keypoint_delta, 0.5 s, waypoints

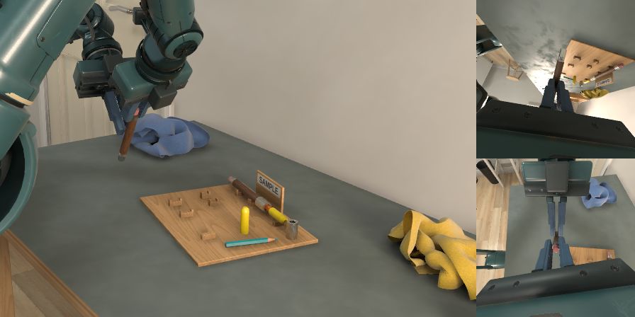R -156 273 999, -37 71 60, 76 -15 64, 14. L -178 311 1040, 36 71 -61, 86 0 50, 7. Base. Camera 1226, 1 33 94, 100 -3 0

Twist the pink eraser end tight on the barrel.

R500500500506491514492507487 L500500499495500498506501504 B500500500
